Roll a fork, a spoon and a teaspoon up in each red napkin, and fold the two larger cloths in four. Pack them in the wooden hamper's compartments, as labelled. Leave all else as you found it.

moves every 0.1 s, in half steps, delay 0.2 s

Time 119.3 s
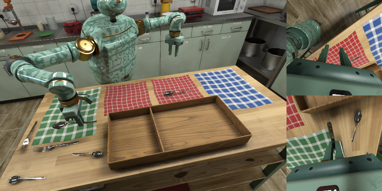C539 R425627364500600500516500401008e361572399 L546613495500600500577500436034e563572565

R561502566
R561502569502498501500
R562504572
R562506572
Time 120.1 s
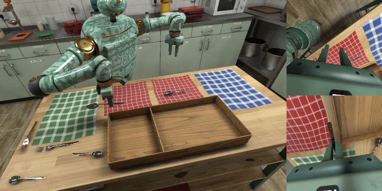C539 R453628394500600500517500401008e383591386 L546613495500600500577500436034e563572565

R548512567
R542516562
R536520556
R533528551
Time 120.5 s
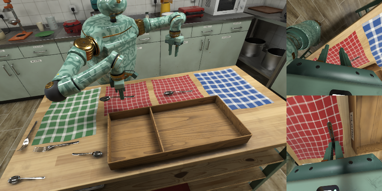C539 R465631409500600500517500401008e400596383 L546613495500600500577500436034e563572565

R526544543
R519556536
R513550527
R507536517e509536514
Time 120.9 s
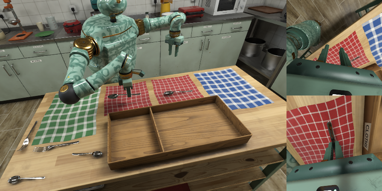C539 R472638421500600500517500401008e412601384 L546613495500600499577500436034e563572565

R503520510
hold
hold
hold
